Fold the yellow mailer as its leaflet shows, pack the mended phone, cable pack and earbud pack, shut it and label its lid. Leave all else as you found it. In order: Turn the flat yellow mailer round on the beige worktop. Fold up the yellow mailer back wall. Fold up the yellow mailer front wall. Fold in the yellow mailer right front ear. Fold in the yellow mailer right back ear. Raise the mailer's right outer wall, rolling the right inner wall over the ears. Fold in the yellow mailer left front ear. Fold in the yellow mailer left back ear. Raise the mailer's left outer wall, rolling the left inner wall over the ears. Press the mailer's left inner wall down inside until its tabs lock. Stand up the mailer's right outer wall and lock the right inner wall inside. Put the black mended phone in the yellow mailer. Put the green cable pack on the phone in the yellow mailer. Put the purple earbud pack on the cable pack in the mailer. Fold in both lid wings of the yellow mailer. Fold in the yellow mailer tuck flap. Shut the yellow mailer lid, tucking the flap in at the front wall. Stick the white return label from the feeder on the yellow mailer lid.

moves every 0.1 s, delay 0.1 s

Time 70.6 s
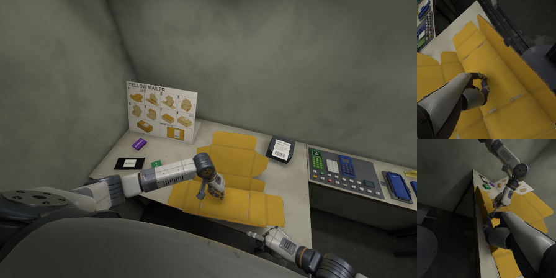C552 R550675266483598513426478564000t533578595i529610621m505540564r490537558l478538555e627587200 L501685320464593506408464515000t532422595i529390622m505460564r490462558l478462554e420621296 E518552

R507501502500494501500
R505500502500494501500
R506500502501494501500
R509502502501495501500
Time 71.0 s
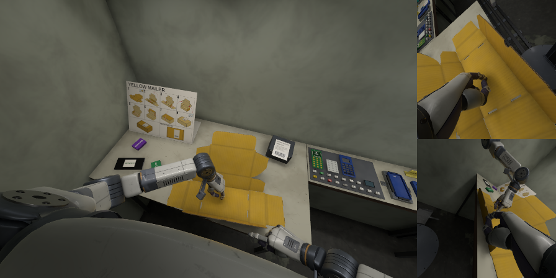C552 R553675267480597513422476558000t533578595i529610621m505540564r490537558l478538555e632581211 L501685319464593506408464515000t532422595i529390621m505460564r490462558l478462554e420621295 E518552

R509502503500494501500
R511502503500493500500e507477546 Li501502501
R513501503500492500500e504477543
R513501502500492500500e501481536
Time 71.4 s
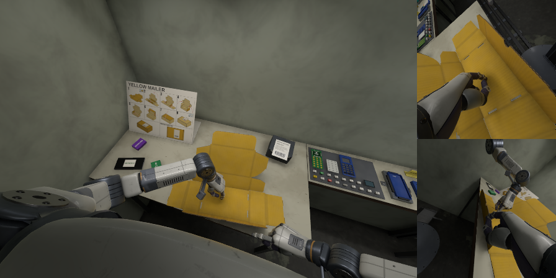C552 R557675268478597512417475550000t533578595i529610621m505540564r490537558l478538555e635572228 L501685319464593506408464515000t532422595i529390621m505460564r490462558l478462554e420621295 E518552

R511501501500492501500e499486528
R511502502501492501500e499490519
R511503503501491501500e498494515
R513511506501487502500e495500522
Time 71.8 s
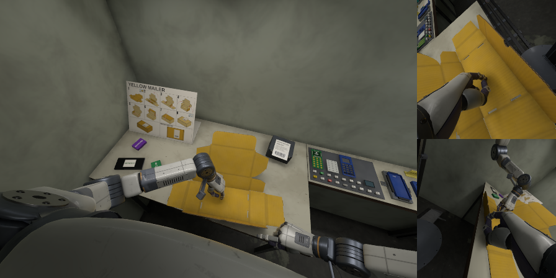C552 R562676269476596511412473539000t533578595i529610621m505540564r490537558l478538555e635568237 L501686319464593506408464515000t532422595i529390621m505460564r490462558l478462554e420621296 E518552

R515519509501482503500e490509530
R512529512501481505500e485521532 Li502502500
R507533512501484505500e482530527
R503523507501490504500e487523515 Li502503500
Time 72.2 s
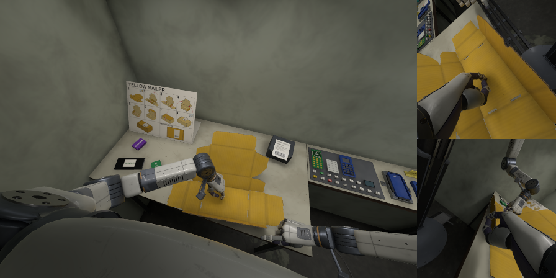C552 R566686272468594506407467517000t533578595i529610621m505540564r490537558l478538555e629575248 L501685319464593506408464515000t532422595i529390621m505460564r490462558l478462554e420621295 E518552

R501509503e495509504
R500501500500500500500
Li501502501
hold
